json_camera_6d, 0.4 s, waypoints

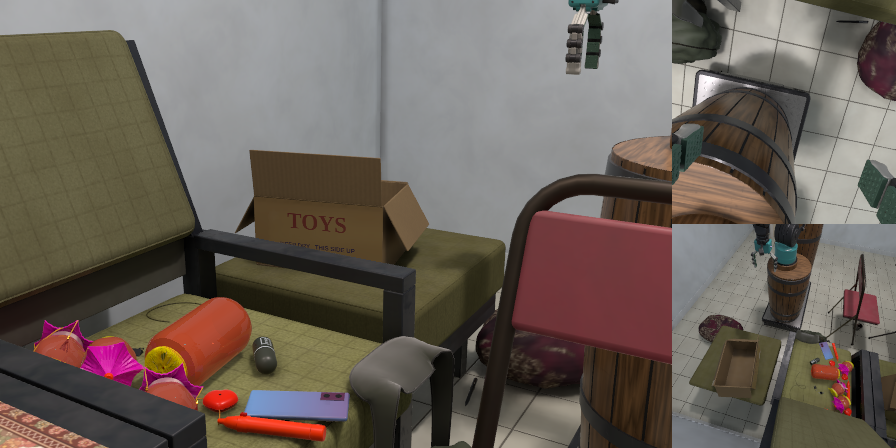R 440 -272 1320, 1 96 29, 53 -25 81, 116. Camera 580, -1 -96 -29
{"arm": {"position": [0.440, -0.272, 1.320], "rotation": [-0.851, -0.147, 0.504, 0.525, -0.248, 0.814], "gripper": 0.116}}

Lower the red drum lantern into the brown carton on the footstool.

{"arm": {"position": [0.420, -0.264, 1.314], "rotation": [-0.882, -0.142, 0.450, 0.472, -0.260, 0.842], "gripper": 0.116}}
